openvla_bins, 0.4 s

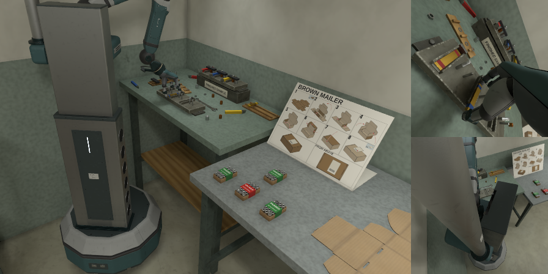R -170 -228 1668, 15 94 31, 78 -30 55, 46, tips 16 6 125, 15 89 126, 6 45 63. Base. Camera 1536, 4 -87 -50

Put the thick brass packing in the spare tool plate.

128 126 127 135 137 116 146 128 124 128 128 132 128 128 128 133 128 128 128
